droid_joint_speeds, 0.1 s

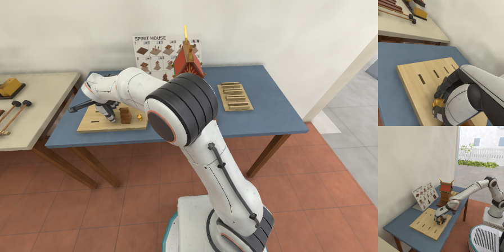R joints -46 29 86 -29 35 21, 576 519 31, 0 0 -100, 86 50 0, 16, tips 22 46 176, 34 84 178, 8 84 177, -13 58 83, -30 58 75. Torso joints 354. Base. Head -4 51. Camera 17 153 615, 63 -5 -78, -7 -100 0

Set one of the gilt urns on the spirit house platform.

[0.00, -0.07, -0.08, 0.04, 0.17, -0.14, 0.99, 0.000, 0.000, 0.000, 0.000, 0.000, 0.000, 0.000, 0.000, 0.000, -0.005, 0.010, -0.010, 0.000, 0.000, 0.000, 0.000, 0.000, 0.000, 0.00, 0.00, 0.00]
